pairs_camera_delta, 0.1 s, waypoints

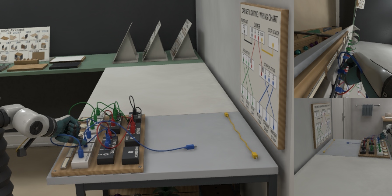R -213 147 1412, 82 47 32, -19 -30 93, 0, tips 11 38 123, 16 59 126, 7 45 63, -10 43 56, -22 42 51. Base. Camera 1363, -6 -97 -25

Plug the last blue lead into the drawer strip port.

position x=+1 y=+8 z=+0 rotation rx=-0.7 ry=-0.1 rz=+0.9 thumb thumb_x=+8 thumb_y=+26 thumb_z=-12 index index_x=+6 index_y=-31 index_z=-15 middle middle_x=+0 middle_y=+0 middle_z=+0 ring ring_x=+0 ring_y=+0 ring_z=+1 little little_x=+0 little_y=-1 little_z=+1 | base forward=+0 left=+0 turn_left=+0.0
